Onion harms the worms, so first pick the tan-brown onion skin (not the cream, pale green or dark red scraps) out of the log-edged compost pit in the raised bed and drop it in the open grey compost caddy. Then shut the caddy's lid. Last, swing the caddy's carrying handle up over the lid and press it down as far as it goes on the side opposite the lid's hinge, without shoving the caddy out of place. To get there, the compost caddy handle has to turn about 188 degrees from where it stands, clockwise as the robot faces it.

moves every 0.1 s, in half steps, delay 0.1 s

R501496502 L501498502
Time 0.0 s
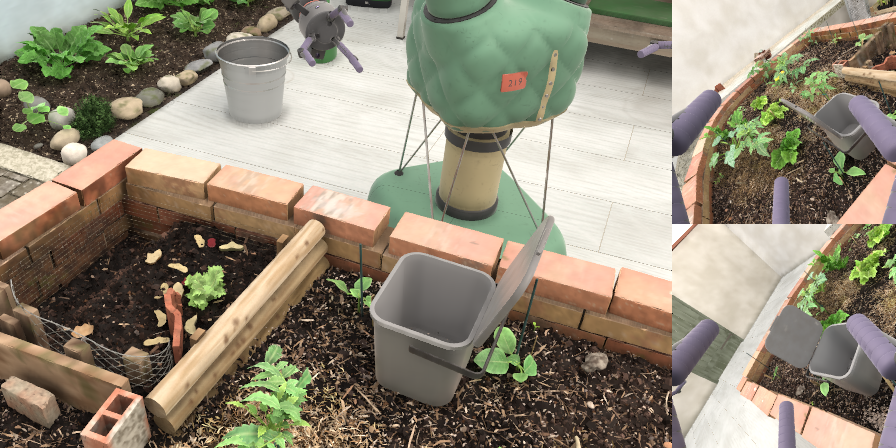C537 R507631556533507406408526470102e492540609 L648621529420507441441505581102e700540608

R501502502 L501502502
R501516502e499520498 L501516502e501520497
R501532502e500536500 L501532502e500536500
R501542502e502546499 L501542502e500548500
R501538502e502542499 L501536502e498544501
L501522502
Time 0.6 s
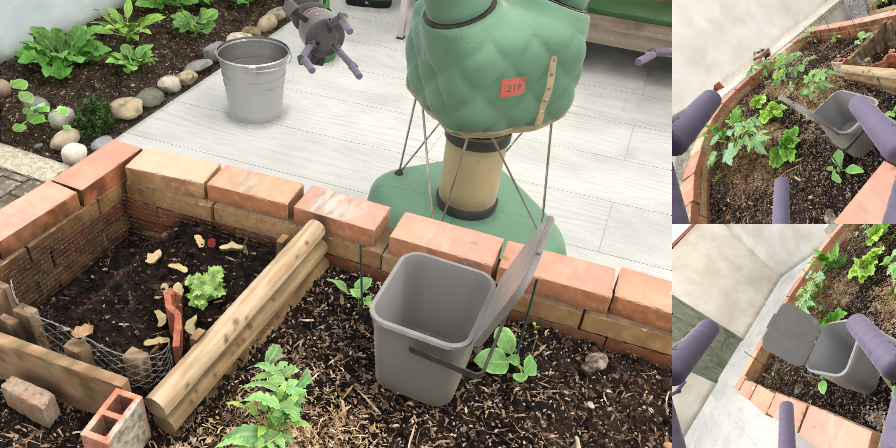C537 R507636556533507406408526470102e492544609 L648625529420507441441505581102e700545608

hold
hold
hold
hold
hold
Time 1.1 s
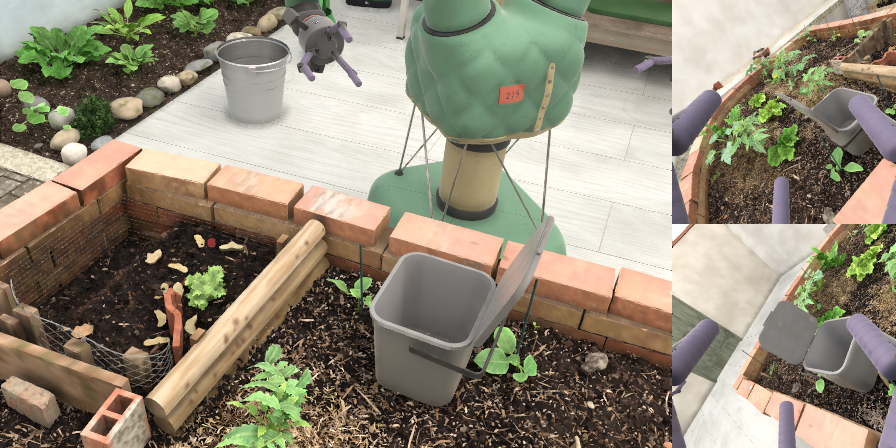C537 R507639556533507406408526470102e492547609 L648628529420507441441505581102e700548608

hold
R505512483509500514460
R508528463519500531460
R514544442530498551460
R514556432540494567500
R516560429545490575500
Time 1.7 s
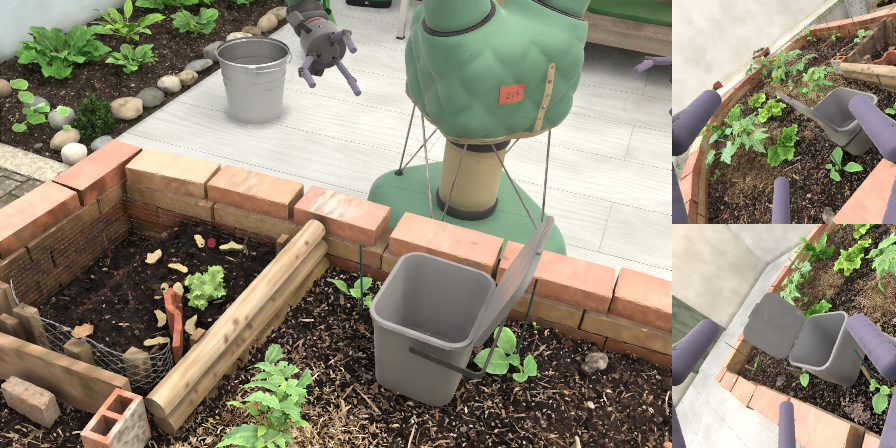C537 R508643551532519407406516471102e496544607 L648629529420507441441505581102e700548608

R514560430550486578460
R512558432552482577460
R512558432553478575476
R512558432558472571500
R513558434560470564500
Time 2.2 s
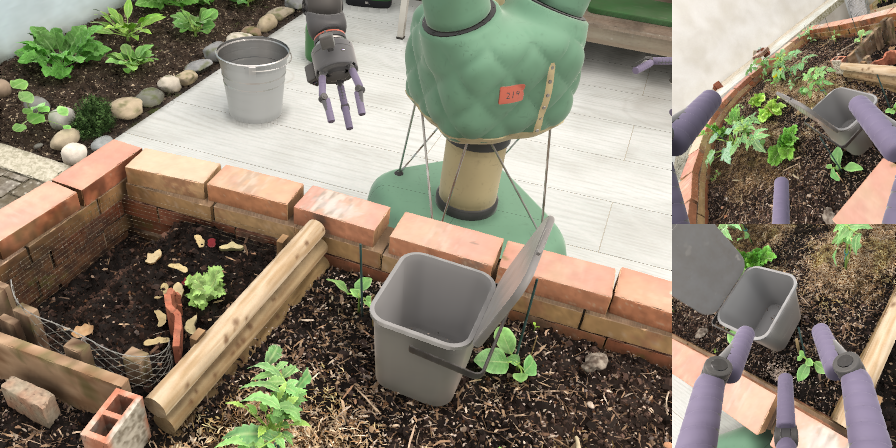C537 R510656536519561423411478461046e510534600 L648629529420507441441505581102e700548608

R513550440558472552500
R512542449552476539500
R510536456547480530500
R505532460542484524500
R503524467533488516500
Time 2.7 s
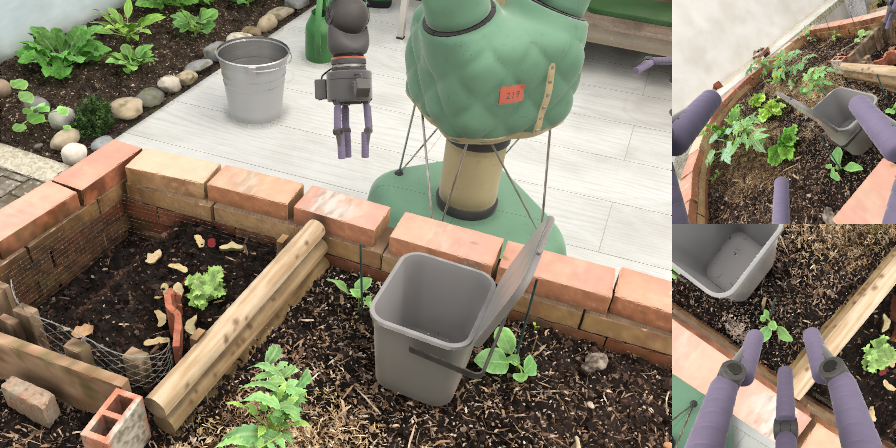C537 R513666523505589454430470435038e516534589 L648629529420507441441505581102e700548608

R504522475527490510500
R502518482521494505500
R503518484518494502500
R503516484518496502500
R505516483517496500500
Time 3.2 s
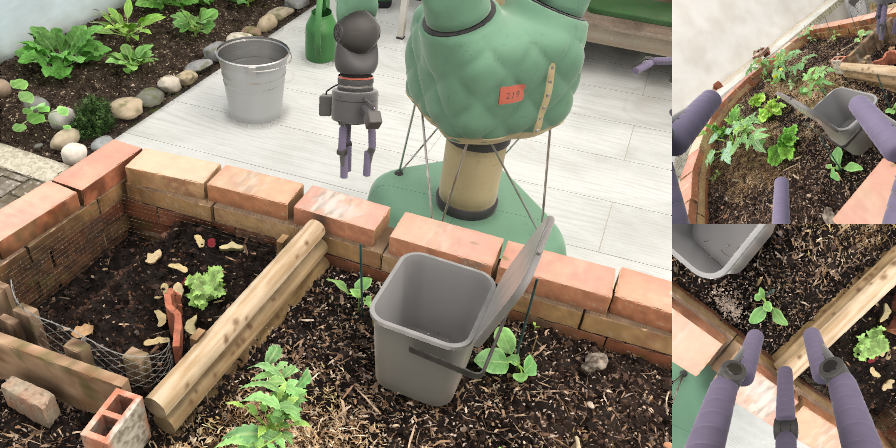C537 R513671518501596471436478426038e514535575 L648629529420507441441505581102e700548608

R507516483517496500500
R505516483517494500500
R507516485518494502500
R508528480523494500500
R511554471537494496500
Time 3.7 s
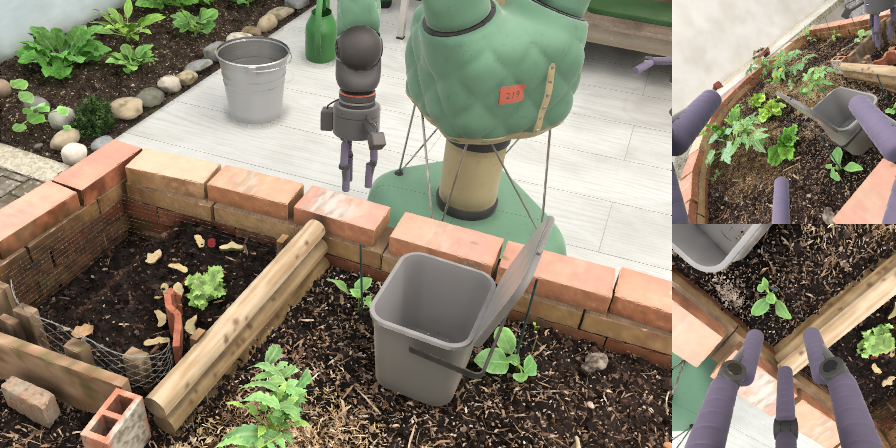C537 R514675515501599484439487422038e514540568 L648629529420507441441505581102e700548608

R515578465541494490500
R519592468537496489500
R517590477525498491500
R514578487
R510558492506500498500
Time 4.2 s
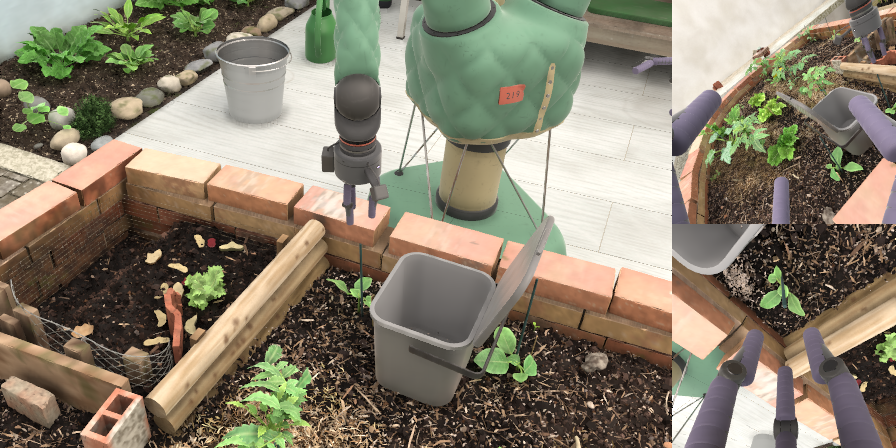C537 R517690508506600508442510419038e515557553 L648629529420507441441505581102e700548608

R505534496
hold
hold
hold
hold
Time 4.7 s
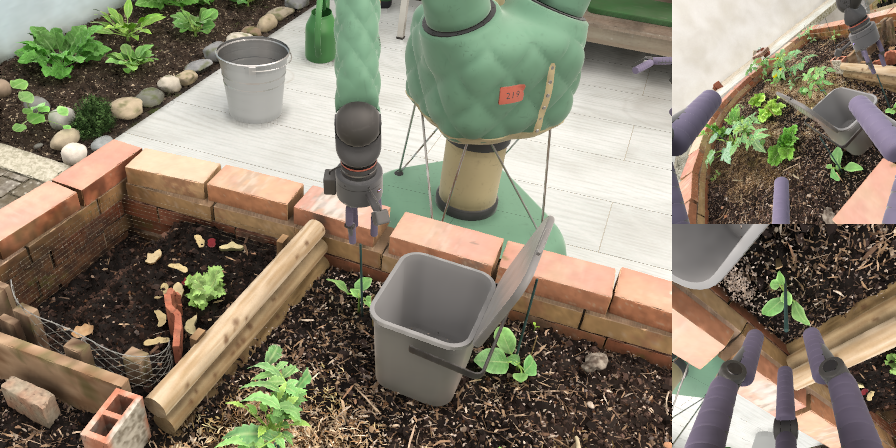C537 R518698507507599511442513419038e515565549 L648629529420507441441505581102e700548608

hold
hold
R501494502
R501492502
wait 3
R501512504
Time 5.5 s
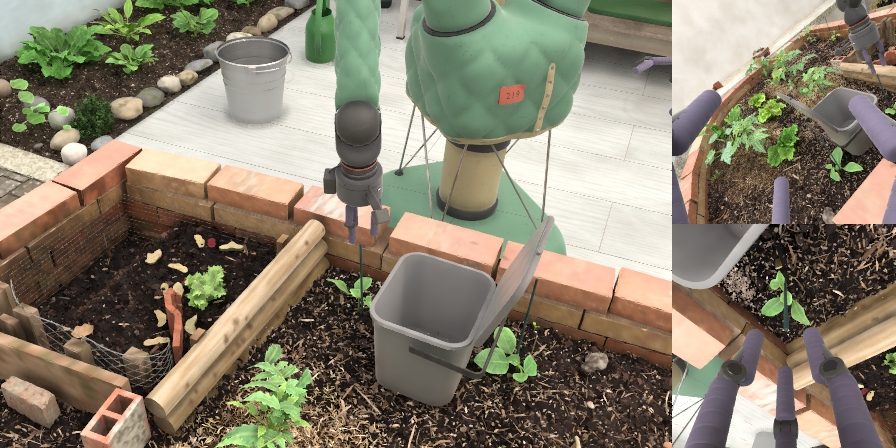C537 R518698507507599511442513419038e515564549 L648629529420507441441505581102e700548608

R500528506
R501544508
R502548506
R503550508
R505550507499500498500
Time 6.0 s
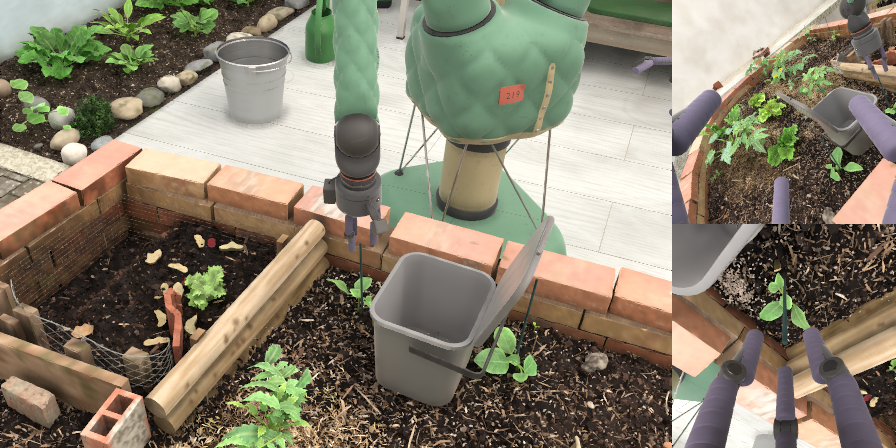C537 R518705508507599511442513420038e514569548 L648629529420507441441505581102e700548608

R505548507
R505542507
R501528504
hold
R501502502
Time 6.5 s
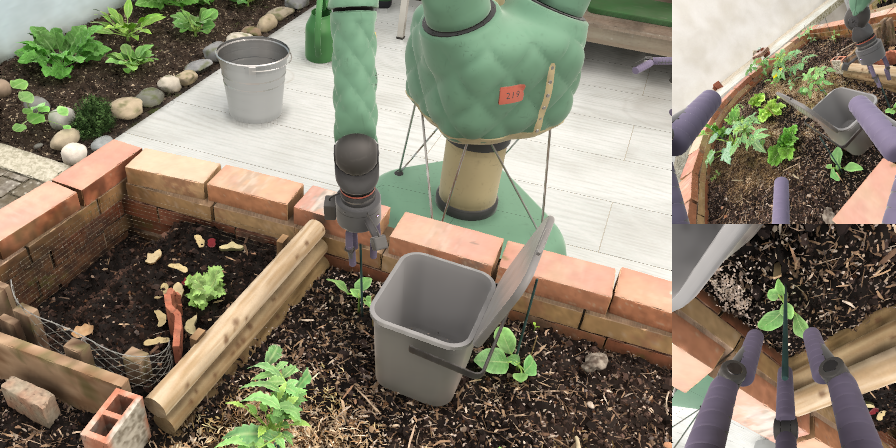C537 R518713509508599511442513420038e514577546 L648629529420507441441505581102e700548608

hold
hold
R501496502500500500462
hold
hold
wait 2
